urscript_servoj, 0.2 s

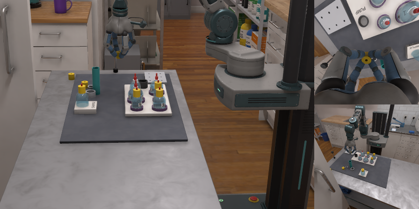R joints 62 -68 21 97 14 60 -29, 538 -151 171, 3 -12 -99, 92 39 -2, 19, tips 0 -19 155, 19 0 156, 0 19 156, -19 0 156. Torso joints 589. Camera 539 1809 743, -7 -92 -38, -100 7 2
servoj([1.0827, -1.1942, 0.3643, 1.6996, 0.2429, 1.0523, -0.5074])
rq_move(224)
set_thumb([0.000, -0.019, 0.155])
set_index([0.019, 0.000, 0.156])
set_middle([0.000, 0.019, 0.156])
set_ring([-0.019, 0.000, 0.156])
set_torso([0.589])

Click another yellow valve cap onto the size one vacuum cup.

servoj([1.1008, -1.3382, 0.3273, 1.7358, 0.2191, 1.0546, -0.5173])
rq_move(248)
set_thumb([0.000, -0.002, 0.146])
set_index([-0.010, 0.000, 0.138])
set_middle([0.000, -0.009, 0.139])
set_ring([0.009, 0.000, 0.138])
